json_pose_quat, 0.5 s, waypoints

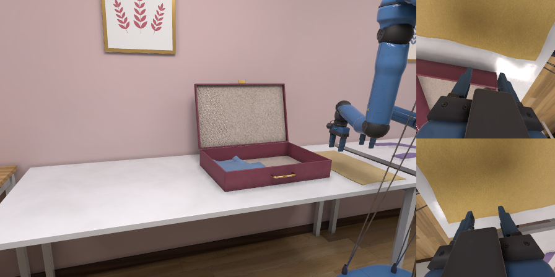R 415 -117 152, 6 0 -100, 100 0 6, 56. L 415 99 152, 7 0 -100, -100 0 -7, 60. Base. Camera -765 1233 566, 92 -30 -25, -31 -95 2
{"right": {"position": [0.415, -0.117, 0.152], "rotation": [0.023, 0.707, 0.707, 0.023], "gripper": 0.056}, "left": {"position": [0.415, 0.099, 0.152], "rotation": [0.023, -0.706, 0.707, -0.024], "gripper": 0.060}, "base": [0.000, 0.000, 0.000]}

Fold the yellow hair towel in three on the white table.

{"right": {"position": [0.411, -0.178, 0.132], "rotation": [0.008, 0.704, 0.710, 0.004], "gripper": 0.053}, "left": {"position": [0.409, 0.062, 0.130], "rotation": [0.007, -0.710, 0.704, -0.008], "gripper": 0.051}}
